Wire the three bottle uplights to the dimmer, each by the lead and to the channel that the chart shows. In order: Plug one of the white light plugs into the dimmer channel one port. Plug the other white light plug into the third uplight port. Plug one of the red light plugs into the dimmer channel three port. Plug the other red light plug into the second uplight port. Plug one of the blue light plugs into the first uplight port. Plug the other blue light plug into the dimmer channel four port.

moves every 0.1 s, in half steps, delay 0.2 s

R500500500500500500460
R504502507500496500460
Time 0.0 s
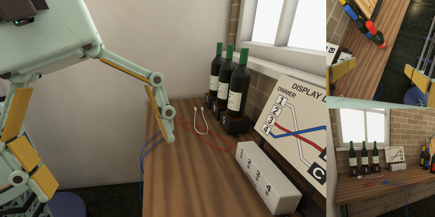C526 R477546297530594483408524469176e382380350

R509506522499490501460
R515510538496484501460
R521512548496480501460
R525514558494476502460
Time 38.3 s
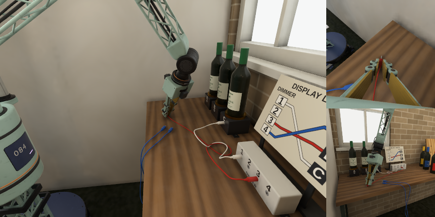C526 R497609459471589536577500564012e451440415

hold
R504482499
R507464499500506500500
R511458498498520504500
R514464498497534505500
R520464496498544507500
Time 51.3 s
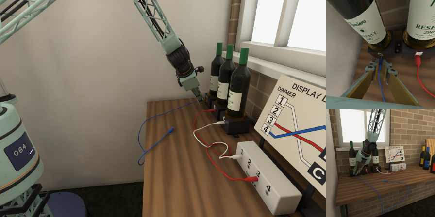C526 R549601482542582539507540408013e446437429

R518498503
R517498501
R517496501
R520496501
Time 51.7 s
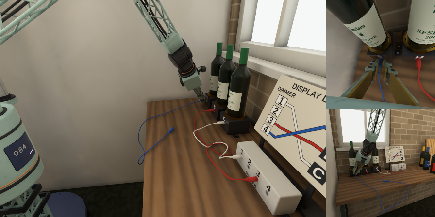C526 R551601483541582539507540408013e447438428

hold
hold
R511498501
hold
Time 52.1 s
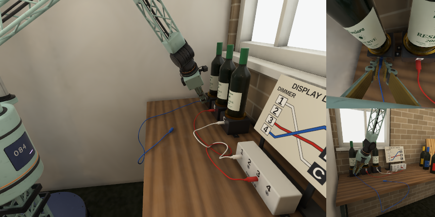C526 R552601483541582539507540409013e447439428

hold
R506500500
R501500499500502497515
R501500499
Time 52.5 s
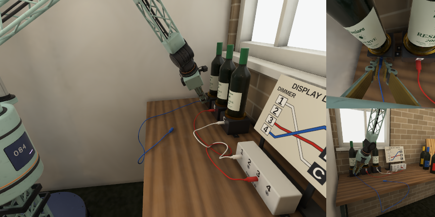C526 R552601483542582539507540409013e447439428

R501500499
hold
hold
hold
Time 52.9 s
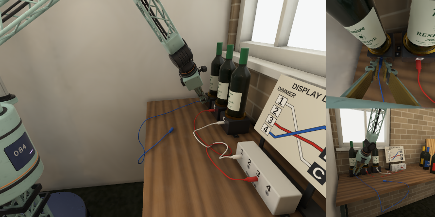C526 R552601483542582539507540409013e447439428

hold
hold
hold
hold
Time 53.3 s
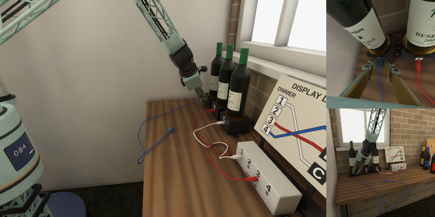C526 R552601482543582539507540409028e447439428

R489484499
R476466497500498500500
R460450488496490498500
R451450474493482498500
R438456454490474498500
